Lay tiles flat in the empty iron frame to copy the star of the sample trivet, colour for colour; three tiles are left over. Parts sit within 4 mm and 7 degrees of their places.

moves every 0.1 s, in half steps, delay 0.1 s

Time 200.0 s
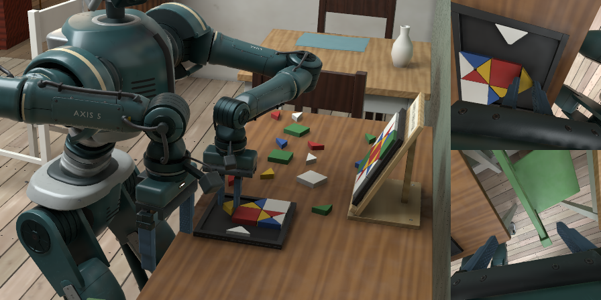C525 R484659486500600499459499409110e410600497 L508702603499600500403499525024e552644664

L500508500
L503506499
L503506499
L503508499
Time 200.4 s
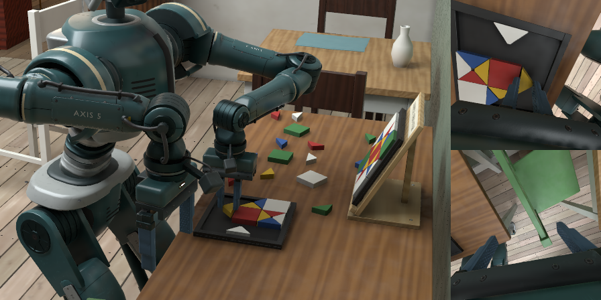C525 R484659486500600499459499409110e410600497 L508704603499600501403499524024e552644664

L502510501
hold
L500504500
hold
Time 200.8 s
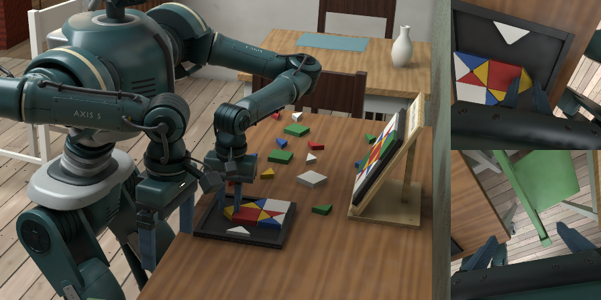C525 R484659486500600499459499409110e410600497 L509706603499600501403499524024e551645664

hold
hold
L500500500500502500510
L500500500500502500507
L500500500500500500500
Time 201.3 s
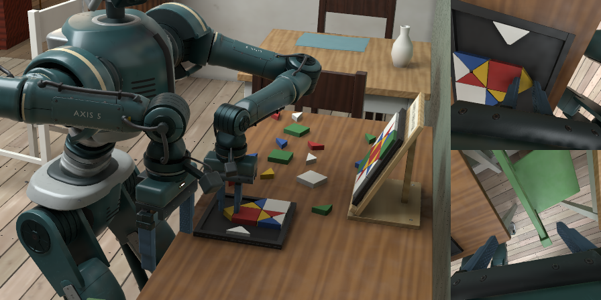C525 R484659486500600499459499409110e410600497 L509706603499600501403499524027e551645664

hold
L500488500
L500470500498500499500
L500458500
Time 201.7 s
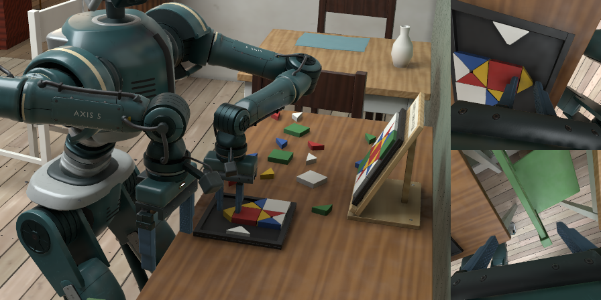C525 R485659486500600499459499409110e410600497 L509705603499600501403499524031e551645664

L500456500e505470498
L500468500
hold
L500498500
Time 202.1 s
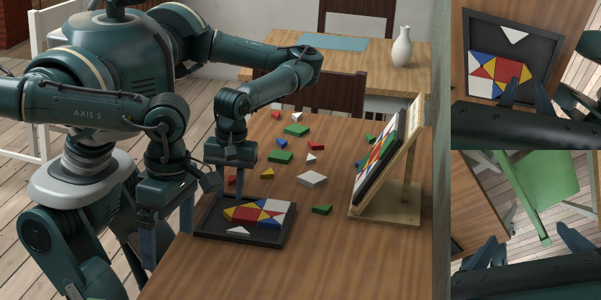C525 R484659486500600499459499409110e410599497 L509697603500600500403500525031e552640664

hold
hold
B499499504
B495497517
B490495534
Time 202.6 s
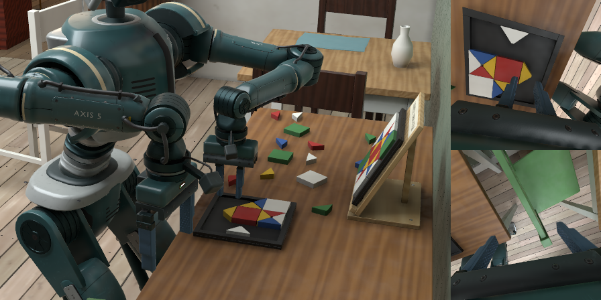C525 R485659486500600499459499409110e410600497 L509696603500600500403500524031e552640664

B485492549
B482490560
B480489566
B480489565
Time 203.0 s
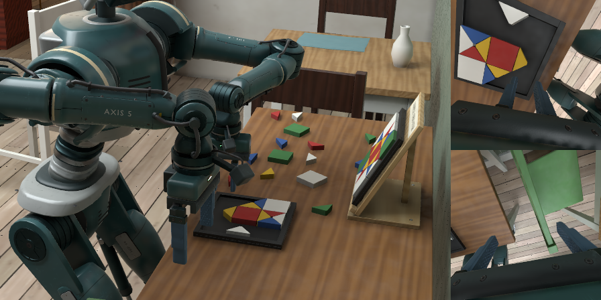C525 R496659493500600499471499404110e421599494 L505696611500600500401500511031e540640678

B482490559
B486492548
B491495532
B496498514
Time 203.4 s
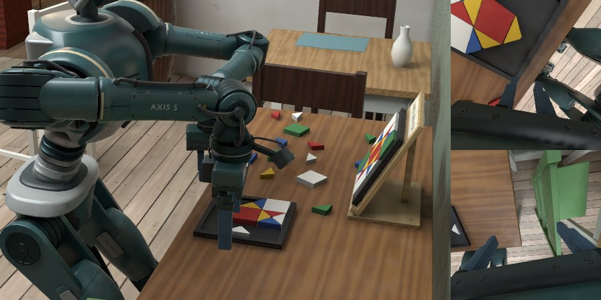C525 R510659504500600499489499401110e436599491 L497696622500600500400500493031e520640694

hold
hold
hold
hold
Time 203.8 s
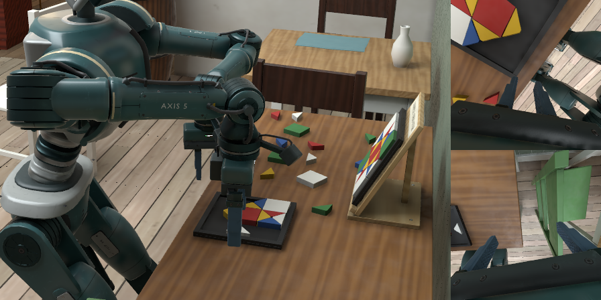C525 R512659505500600499491499400110e438599491 L496696623500600500400500491031e517640695

L509500516500496500540
L521500537500492500540
L538500565500486500540
L550502584500482500536
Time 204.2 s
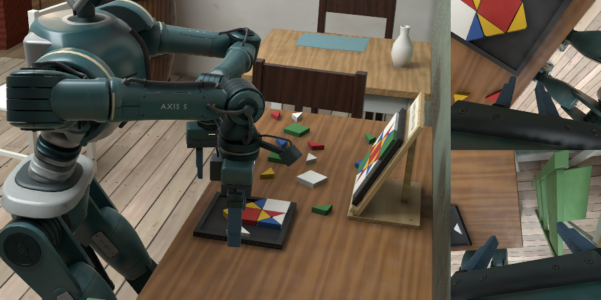C525 R512659505500600499491499400110e438600491 L498696627500600500401500488041e516639700

L558502599501478498500
L559502606501478498500
L563502608500476500500
L563502608500476500500
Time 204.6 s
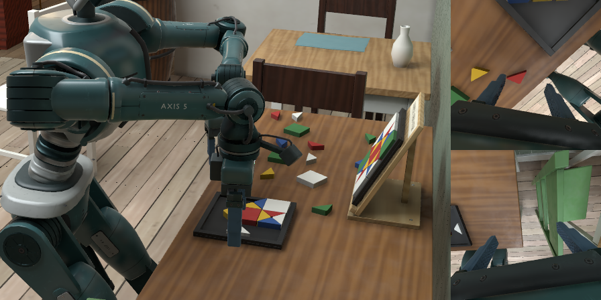C525 R512659505501600499491499400110e438600491 L510697647500600500404500473077e506637722

L563502608500476500500
L561502607500476500500
L563502608500476500500e448482543
L563502608503478499500
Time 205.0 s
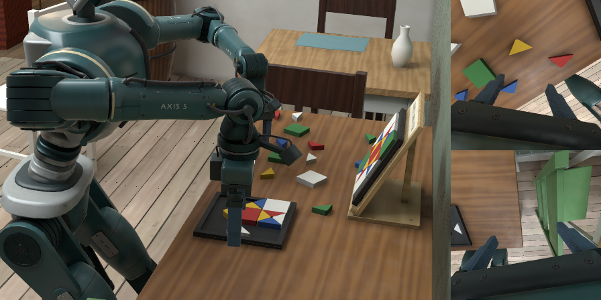C525 R512659505501600499491499400110e438600491 L524697670500600499410500456077e491635737

L563500608503478499500
L561502607500476500500
L561502607500476500500
L561502607501476498500
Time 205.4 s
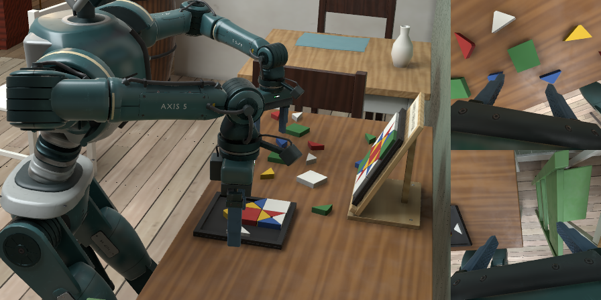C525 R512659505501600499491499400110e438600491 L537698693500600500419499442077e483632744

L561502607501476498500
L561504607502476501500
L558508599502478501500
L552514587501482498500
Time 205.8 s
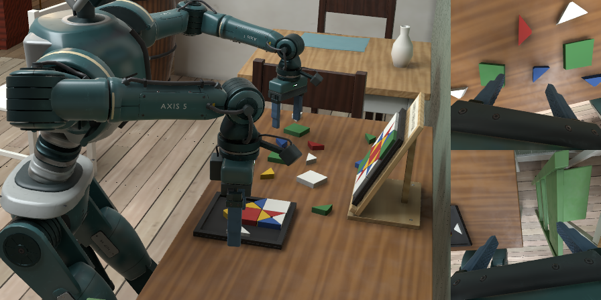C525 R512659505501600499491499400110e438600491 L550698716500600500431499428077e482633744

L536522560501488498500
L519526530503494499500
L507518509
hold
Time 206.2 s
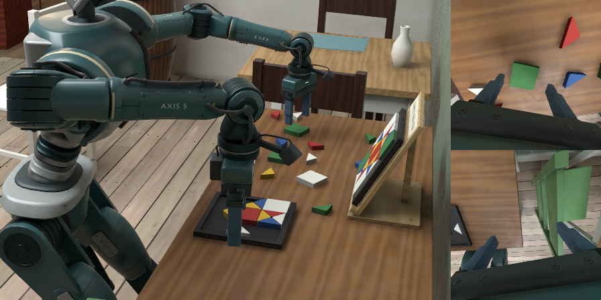C525 R512659505501600499491499400110e438600491 L558702729500600499438499422077e485635742

hold
hold
hold
L500508500498498499492
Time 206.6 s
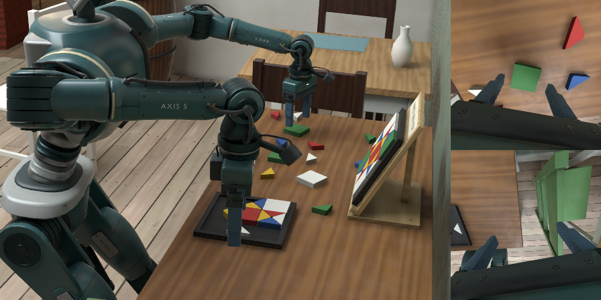C525 R512659505500600499491499400110e438600491 L558703730500600500438500422077e485635742

L499518502e503498499
L499526502
L502526501
L500522500
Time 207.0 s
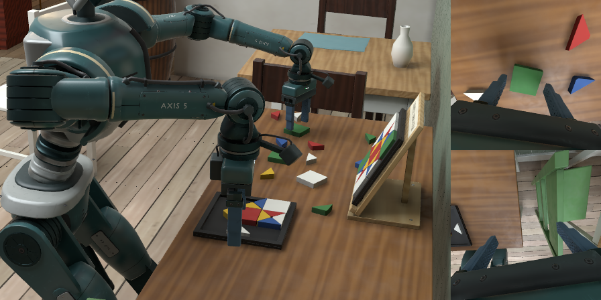C525 R512659505500600499491499400110e438599491 L558707730500600500439500421069e486635742

L500514500500498500480
L500508500
L500502500500500500500
hold
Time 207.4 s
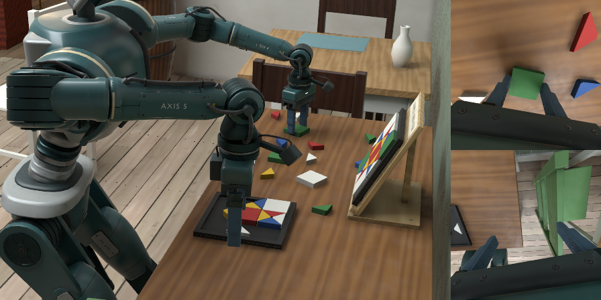C525 R512659505500600499491499400110e438599491 L558710730500600500439500420055e486636741

hold
L500498500
L500492500
L499474497
L495460490
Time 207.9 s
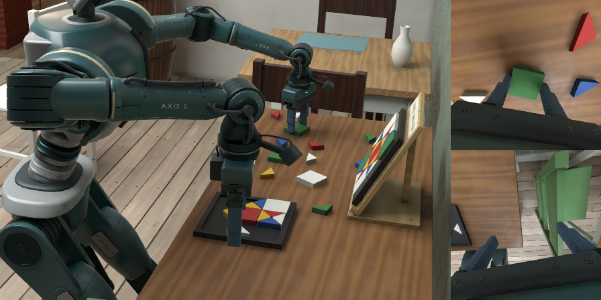C525 R512659505500600499491499400110e438599491 L558709730500600500439500421054e486636741

L483452460500496500500
L468456425500492500500
L456472397500490500500
L452488387499488502500
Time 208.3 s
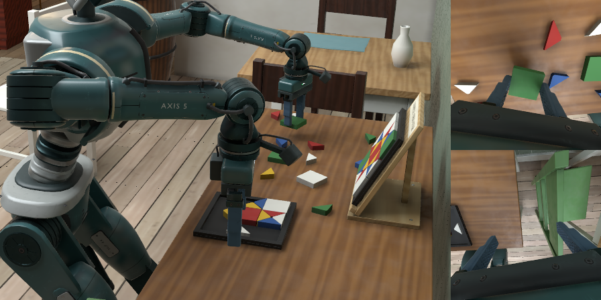C525 R512659505500600499491499400110e438599491 L554699719501600500442501418054e483633743

L449498382499488502500
L450500380497488501500
L449500377497488501500e528498482
L450500380499488502500
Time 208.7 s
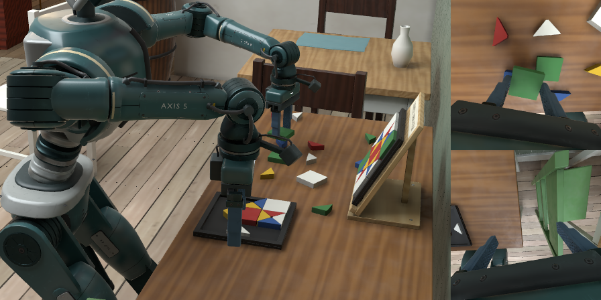C525 R512659505500600499491499400110e438599491 L543698693501600500450500414054e485633742

L450500380500488500500
L449502382499488502500
L449502382499488502500
L450500380498488499500
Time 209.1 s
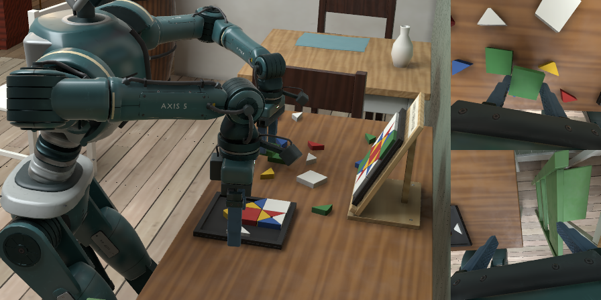C525 R512659505500600499491499400110e438600491 L532698668500600500457500409054e494634735

L448500379498488499500
L449500382497488501500e560508415
L449500382499488502500e558512404
L449498382500488500500e553514396
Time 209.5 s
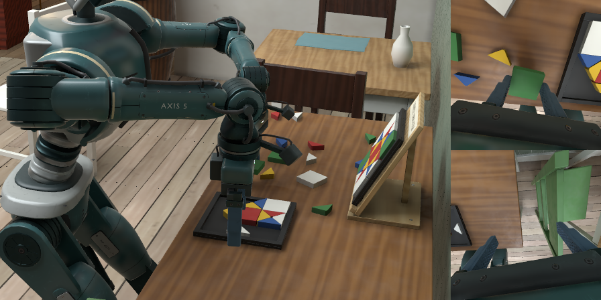C525 R512659505500600499491499400110e438600491 L521698643500600500466500406054e507638719

L452502387500488500500
L456506399498488499500
L468512429
L483516460500496500500
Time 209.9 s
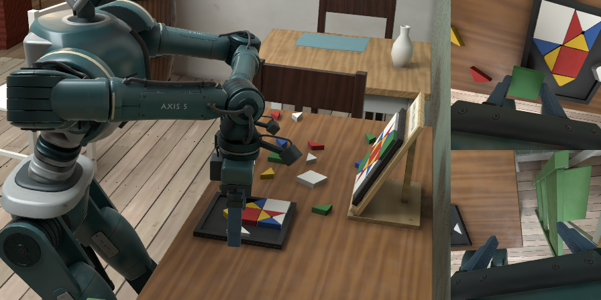C525 R512659505500600499491499400110e438600491 L511699620500600500474500404054e516641697

L493512483
hold
hold
hold
hold
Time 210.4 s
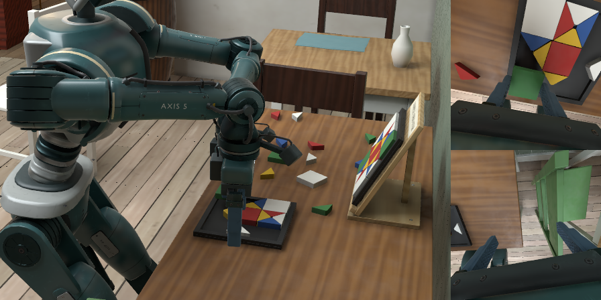C525 R512659505500600499491499400110e438600491 L509701616500600500475500403054e517643691

L498502499
L496506501497498501500
L495508502
L497508501
L498506499
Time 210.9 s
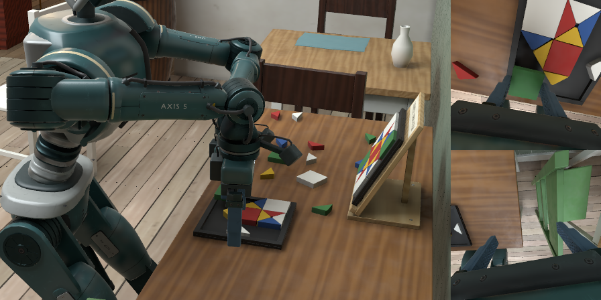C525 R512659505500600499491499400110e438600491 L509702617500600499476499403054e517644692

L500506500
L500506500
L500506500
L500506500
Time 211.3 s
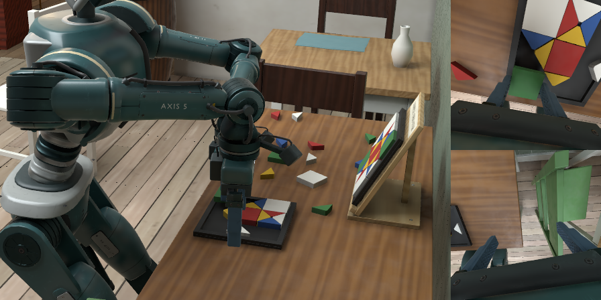C525 R512659505500600499491499400110e438600491 L508704617500600499476499403054e517644692

L503506499
L504508499
L502510501
L500510500
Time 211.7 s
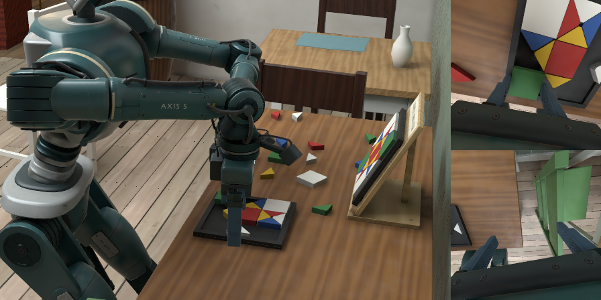C525 R512659505500600499491499400110e438600491 L509705616500600499476499403054e517645692

L500510500
L500508500
hold
L500502500
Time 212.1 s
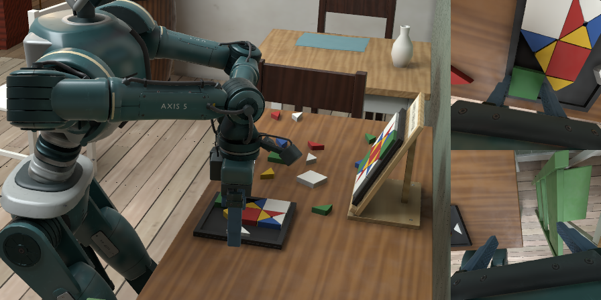C525 R512659505500600499491499400110e438600491 L509707616500600499476499403054e516646692

hold
hold
L500502500500500500510
L500502500500500500507
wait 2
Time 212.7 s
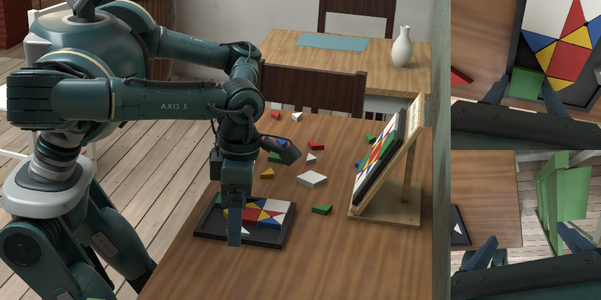C525 R512659505500600499491499400110e438600491 L509707617500600499476499403062e516646692

L500492500
L501474504502500501500
L505460521502494501500
L514460556502482501500
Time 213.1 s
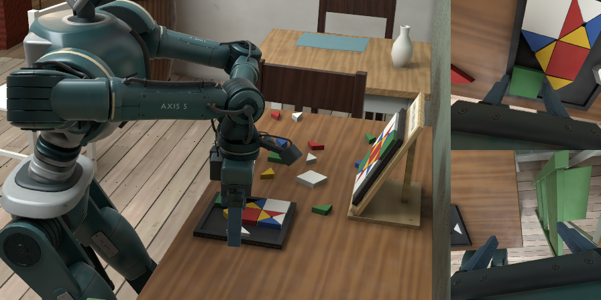C525 R512659505500600499491499400110e438600491 L509705617500600500476500403061e517645692

L522470591500470500500
L528484612500464500500
L529494619500462500485e450480616
L531500622500460500500
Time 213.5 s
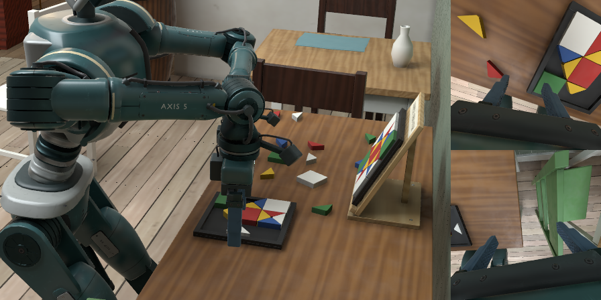C525 R512659505500600499491499400110e438600491 L513699634500600500494500400061e512641709

L531500622502460501500
L531500622502460501500
L531500622500460500500
L531500622500460500500
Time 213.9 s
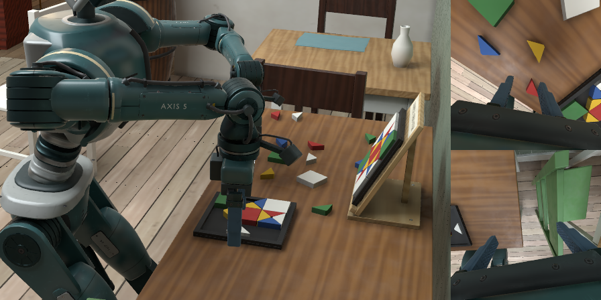C525 R512659505501600499491499400110e438600491 L520699660500600500524500403046e497638731

L531500622502460501500
L531500622502462501500
L531498622501462498500e433480539
L531498622501460498500e440480531
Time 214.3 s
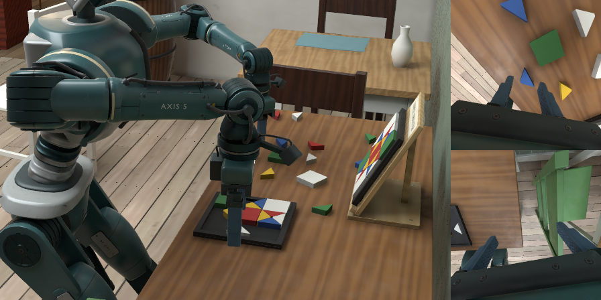C525 R512659505501600499491499400110e438600491 L526699686499600500551500414046e481635745

L531500622500460500500
L529502621502460501500
L531500622502460501500
L531498622500460500500
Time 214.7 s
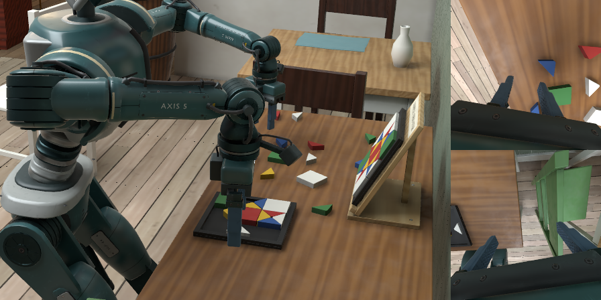C525 R512659505500600499491499400110e438599491 L533699712500600500574500433046e469632750

L529498621501460498500
L529500621503462499500
L527502618502462501500
L528508610500464500500
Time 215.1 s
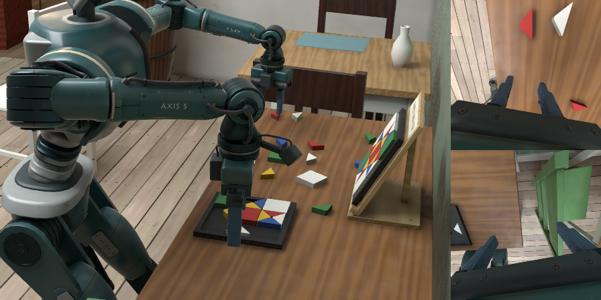C525 R512659505500600499491499400110e438599491 L539698738500600500591500458046e467631751

L524516592501470498500
L516524557503482499500
L507524528503492499500
L504514508
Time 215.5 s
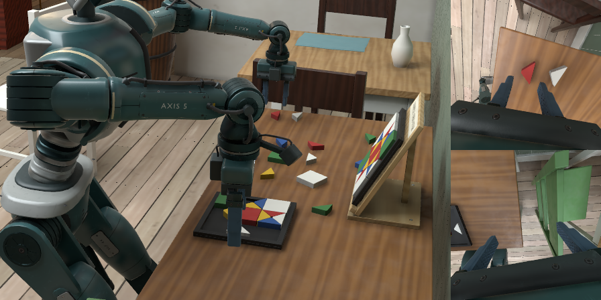C525 R512659505501600499491499400110e438599491 L544701757500600500598500478046e471633750

L502504501500498500500
hold
hold
hold
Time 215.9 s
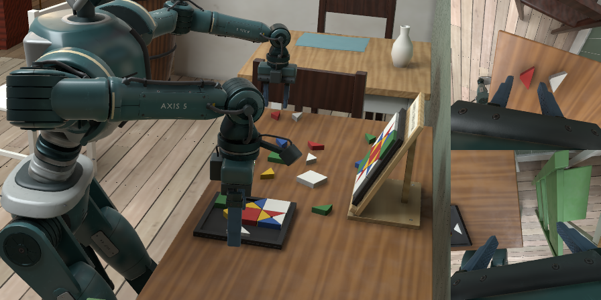C525 R512659505500600499491499400110e438599491 L545703758500600500598500480046e471634749

L500500500
L500500500500500500492
L500506500
L498514499
L498522499
